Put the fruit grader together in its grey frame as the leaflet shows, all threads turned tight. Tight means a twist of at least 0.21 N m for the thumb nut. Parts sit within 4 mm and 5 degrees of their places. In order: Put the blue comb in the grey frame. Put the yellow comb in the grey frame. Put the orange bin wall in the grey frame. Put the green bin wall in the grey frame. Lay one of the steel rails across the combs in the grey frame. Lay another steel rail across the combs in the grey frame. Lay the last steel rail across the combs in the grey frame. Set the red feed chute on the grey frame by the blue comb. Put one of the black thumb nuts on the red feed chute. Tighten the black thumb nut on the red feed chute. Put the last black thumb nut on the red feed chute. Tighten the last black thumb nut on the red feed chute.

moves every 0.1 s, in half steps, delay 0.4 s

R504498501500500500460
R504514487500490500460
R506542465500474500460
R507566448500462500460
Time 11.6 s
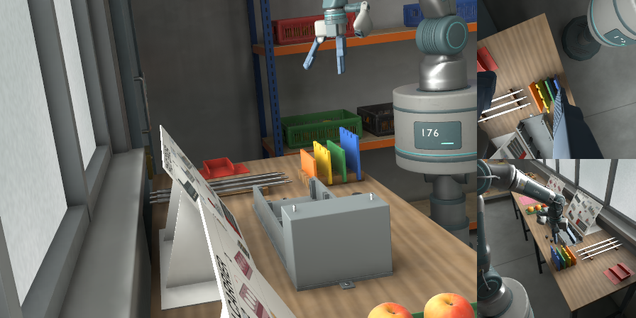C514 R573551682501600500588499452090e644436720

R508576447500458500466
R509578453498458500500
R510580455498458502500
R508578457498460502500
R508576457498462502500
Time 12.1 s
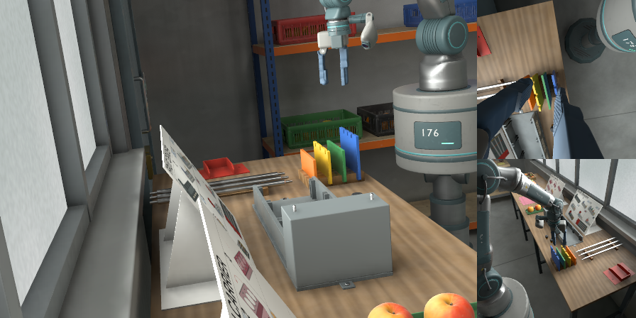C514 R574561674501600501596499470031e638438715

R506564467498468500500
R506550477500478500500
R504528489500488502500
hold
R504498501498500500500
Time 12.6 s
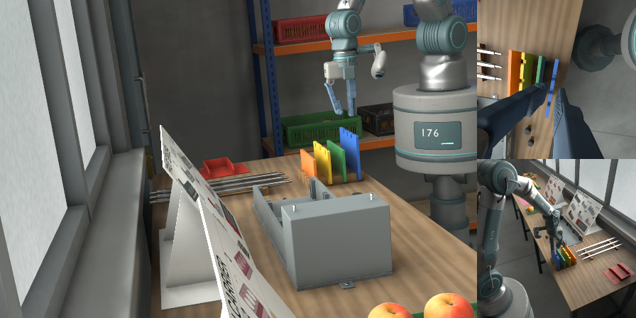C514 R575582663501600500600499506017e626445702

hold
hold
hold
hold
hold
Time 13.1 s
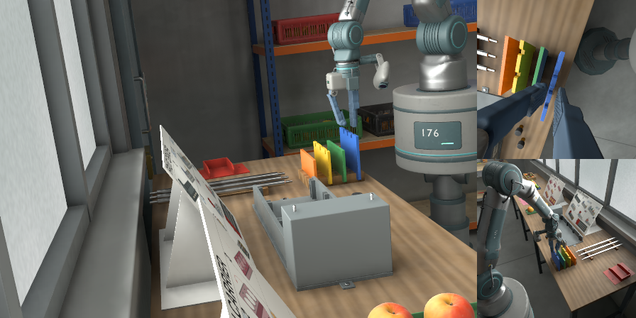C514 R575587660501600500599499514017e622449697

R506494501
hold
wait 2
R498524500500500502500
R494550499502500502500
R494554499
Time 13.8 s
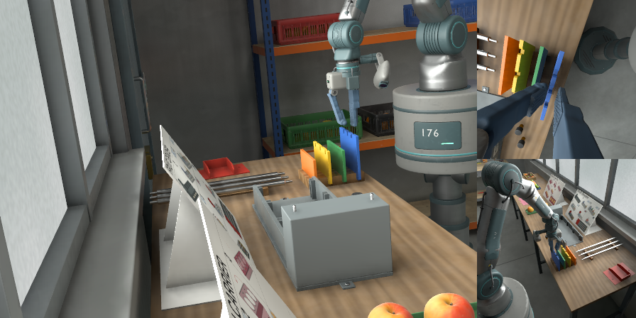C514 R576586660501600500599499514017e623448698

R496536499
R500516502
hold
hold
hold
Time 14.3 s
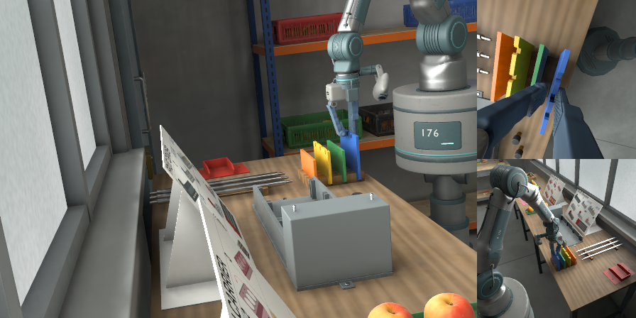C514 R574595660500600501599499514017e618453694

R502498500500500500483
hold
hold
R504496503
R504482503
R504458503
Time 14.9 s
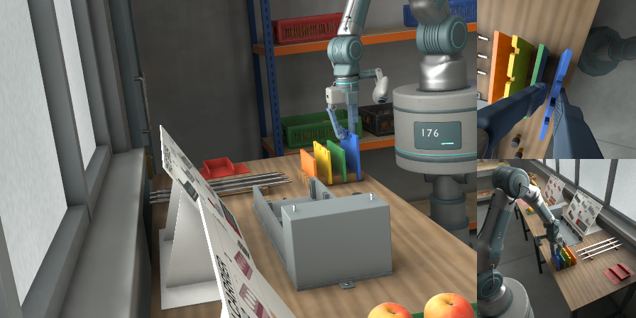C514 R574597660500600501599500514015e616454693

R511428504
R525404509
R523394494500510502500
R504398464498524500500
R482416432498542498500
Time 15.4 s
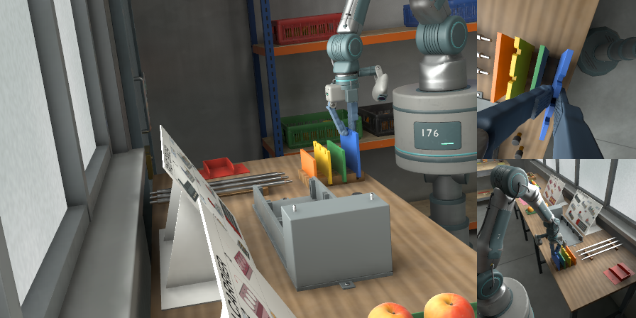C514 R574594660500600501599500514008e618452694

R464436410498560498500
R455458402496572499500
R449476399494574501500
R445496402493574503500
R440514404495574503500
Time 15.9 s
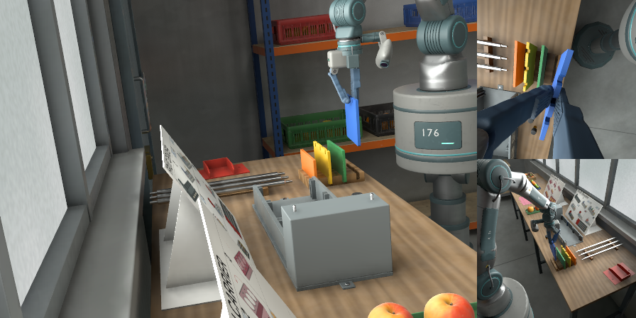C514 R576570654500600500600500497008e630444701

R439534410495572503500
R439554420495566503500
R455552445495550503500
R478530476
R496504497498506502500
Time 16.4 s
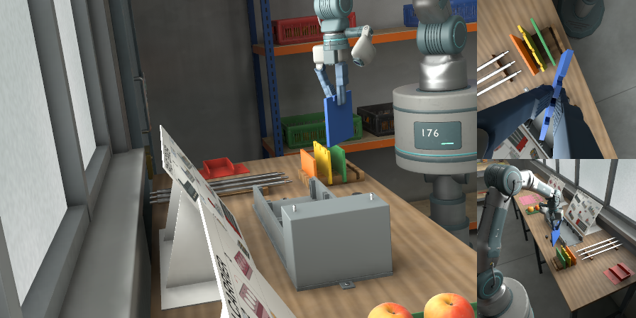C514 R562566629500600498578499437008e621454688

hold
hold
B502501500
B509504500
B519508500
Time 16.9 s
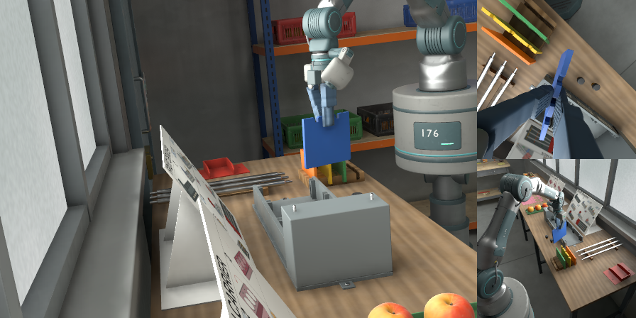C514 R552575616498600497551498414008e613465678

B529512500
B538515500
B547519500
B554522500
R504496501 B558524500
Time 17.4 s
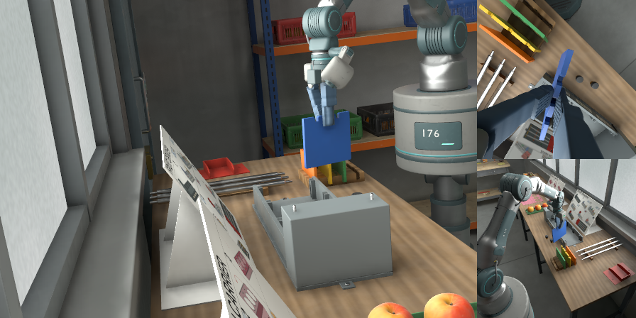C514 R552575613498600496551498414008e613465674

B561525500
B563526500
B564526500
B562526500
B558524500
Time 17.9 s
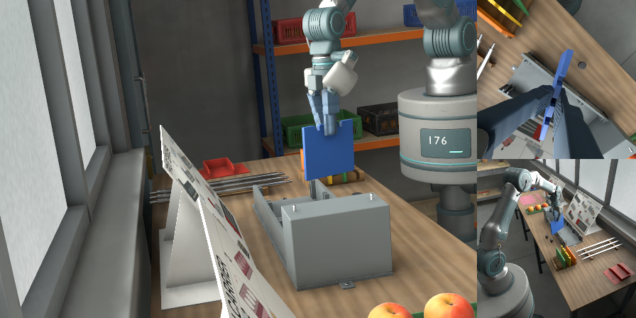C514 R549575586498600497551498414008e610465648

B552522500
B546519501
B538516501
B529511500
B518507500
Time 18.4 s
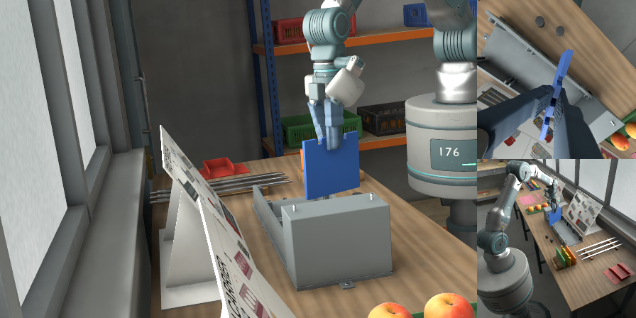C514 R545575552498600497551498414008e606465614

B508503500
hold
hold
hold
hold
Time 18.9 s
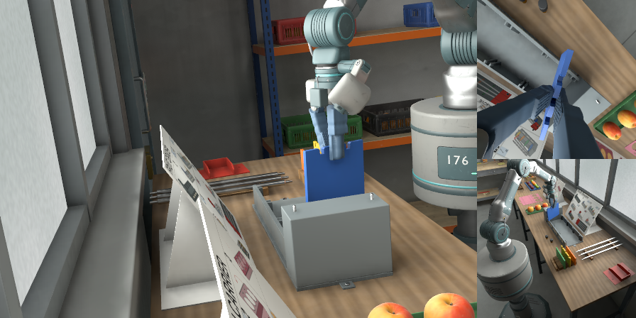C514 R543575532498600497551499414008e604465595

hold
hold
hold
R490494476500520502500
R478496451498540502500
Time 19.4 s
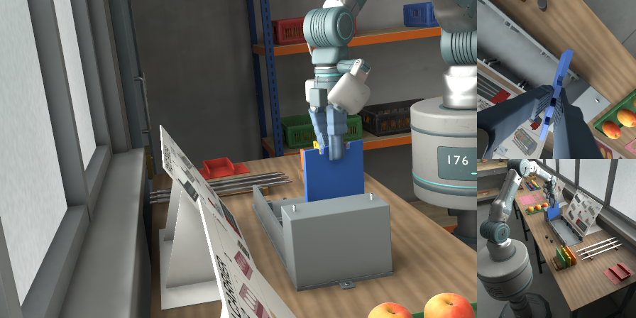C514 R543575532498600497551498414008e604465594

R472508440498546502500
R473520446498542502500
R481524462499532504500
R490520476500520502500
R498510487498510502500
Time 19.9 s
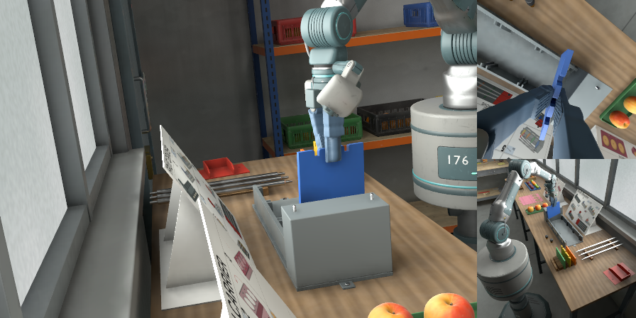C514 R540575526497600497535498406008e603469591

hold
hold
hold
R504502503
R505508505500500502500
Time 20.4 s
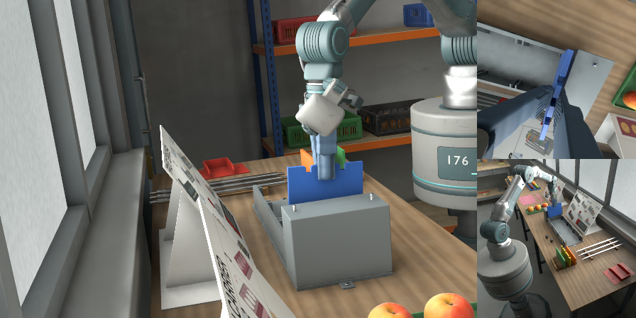C514 R536581518495600497514498401008e599479584

R505512505
R506512503
R506510503
R506510503498500498500
R502512502499500494500
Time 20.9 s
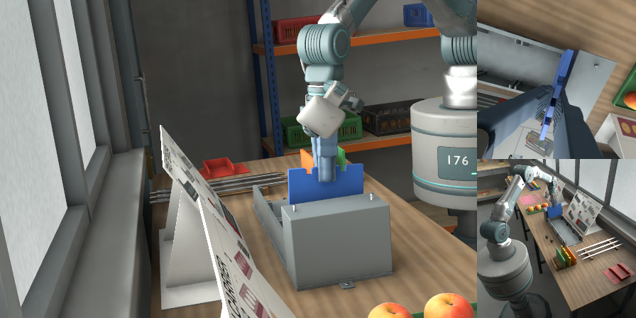C514 R536582518494600497514498401008e599478584

R498520502502500490500
R496528501502500490500
R498532502501500492500
R500530502503500496500
R502526500
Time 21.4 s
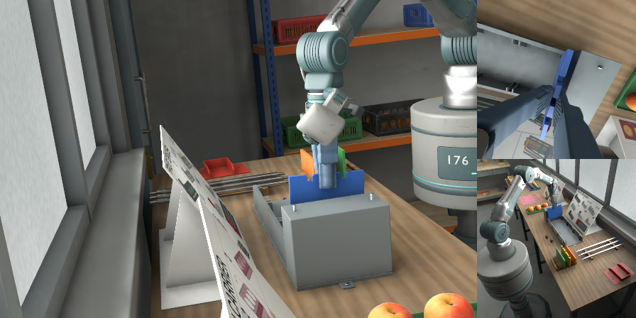C514 R536586518497600496514496401008e598480584

R504520501
R504514501
R504510503502500500500
R504506503
hold
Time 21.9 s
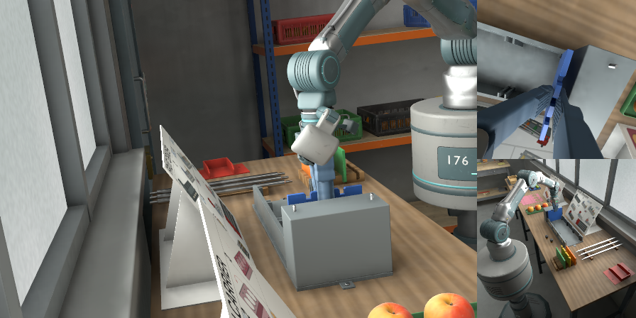C514 R535594518501600497514497401008e594487582

hold
hold
R504496503500500500510
hold
hold
hold
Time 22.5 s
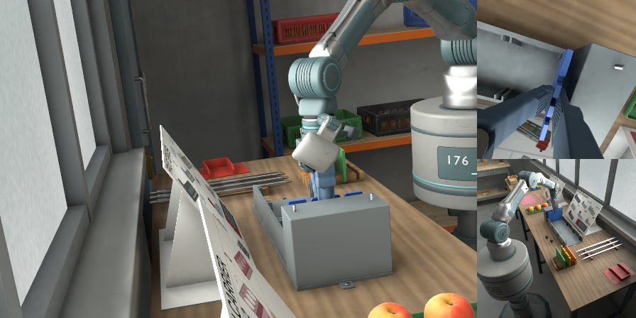C514 R535597518501600498514498401008e594489581

R504484503
R502460502
R502440509
R505436519
R507450548
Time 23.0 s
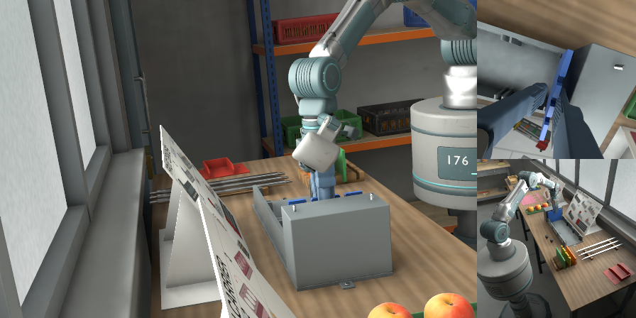C514 R535596518501600498514498401018e594489581

R513470584
R517492609
R519500617502500500500
R517502617502496500500
R519502617502488500500
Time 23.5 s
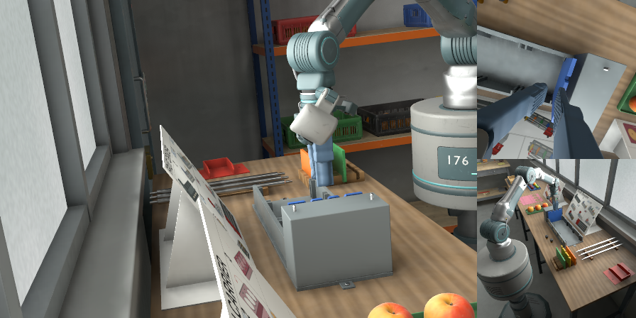C514 R536584524501600498514497401018e596480586

R519504617502476500500
R520504615502462500500
R518504615502452498500
R517504617502448498500
R517506617502448500500
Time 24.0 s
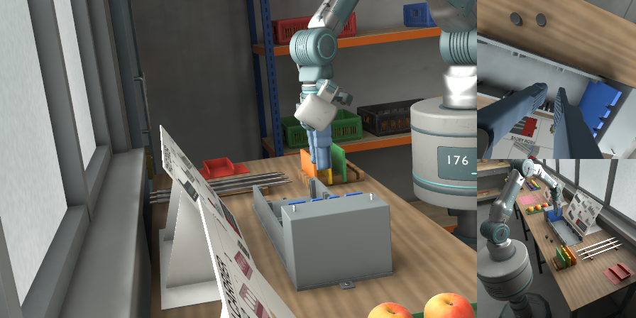C514 R540585554501600498520498402018e599464601

R519506617502448500500
R519506617502448500500
R519506617502448500500
R517508617502450500500
R518508615504450501500
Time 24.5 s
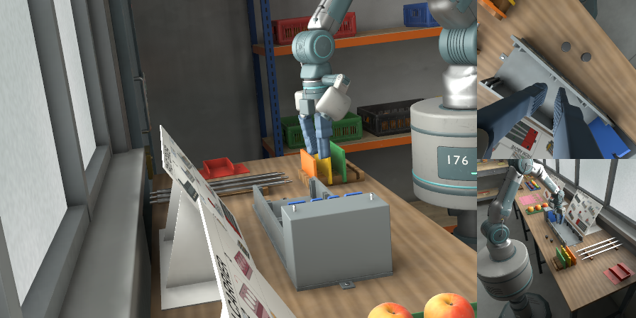C514 R544587584501600498559498419018e601455616

R518508615504448501500
R517506617502448500500
R519508619502448500500
R519510617502448500500
R518510615502448500500
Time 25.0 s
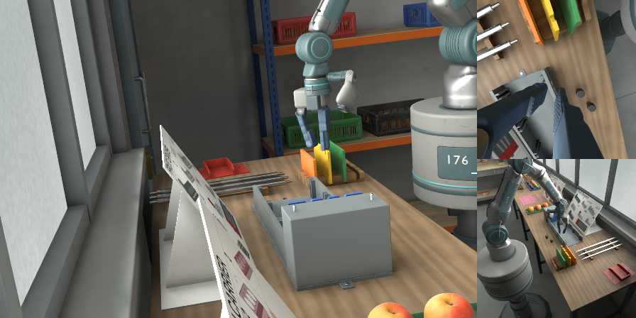C514 R548590614501600499589498454018e603450630

R516510613502450500500
R515510598502460500500
R513510575504478501500
R508508546504492501500
hold
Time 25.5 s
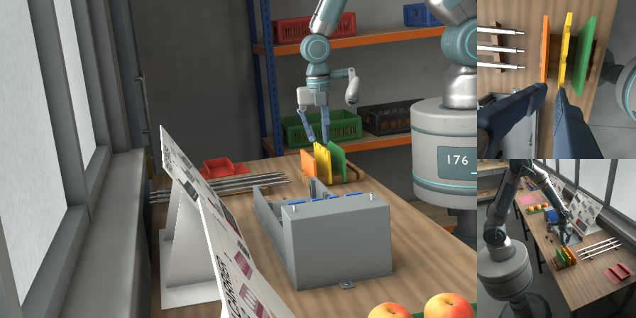C514 R552593644501600499600499499018e603448644

R501500504
hold
hold
hold
R502526498500500502500
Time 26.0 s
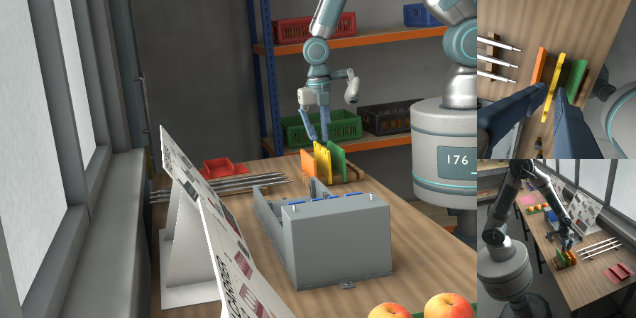C514 R554595657501600500599499513018e602449653

R503554496
R501560496
R498544500
R500522500
R502504500500500502500
R502496500
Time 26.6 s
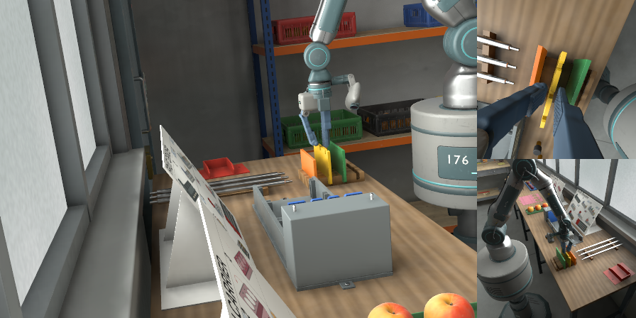C514 R554601657500600500599500513018e597452653

hold
R502498500498500500482
R502498500
hold
hold
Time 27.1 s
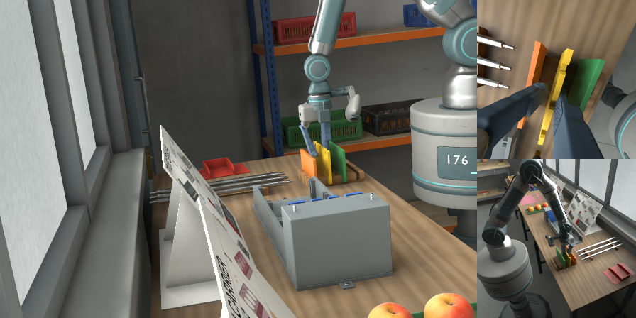C514 R553607657500600500599500513018e593456653

hold
hold
R504494501
R502472500
R502444500
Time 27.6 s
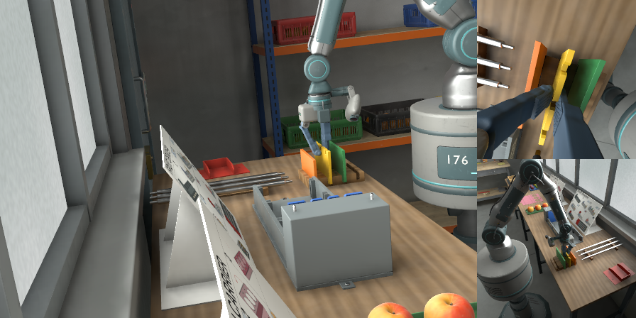C514 R553607657500600500599500513007e592456653

R499412496
R496392489500502500500
R484390477500514500500
R474404463500530500500
R465428447498550500500
R459452436498564502500
